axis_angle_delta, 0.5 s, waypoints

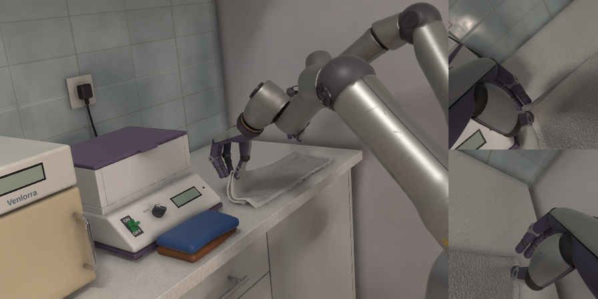R 532 -559 960, 3 -2 -100, 73 -68 3, 22, tips 17 32 136, 24 71 138, 6 71 137, -14 71 134. L 601 -221 957, 15 -6 -99, -92 36 -16, 11, tips 17 -39 136, 24 -67 137, 5 -68 138, -13 -64 133. Camera 104 892 1368, 40 -87 -27, -91 -39 -10

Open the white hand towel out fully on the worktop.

right position: -2.9 1.4 0.0; rotation: -0.01 -0.06 1.00 20.6; gripper: 2.2; thumb: 0.0 -0.1 0.0; index: 0.0 0.0 0.0; middle: 0.0 0.0 0.0; ring: 0.0 0.0 0.0
left position: -2.9 0.7 -0.2; rotation: 0.20 0.31 0.93 1.6; gripper: 1.5; thumb: 0.0 0.5 0.1; index: 0.0 -0.3 0.1; middle: 0.0 -0.1 0.0; ring: -0.1 -0.3 0.0
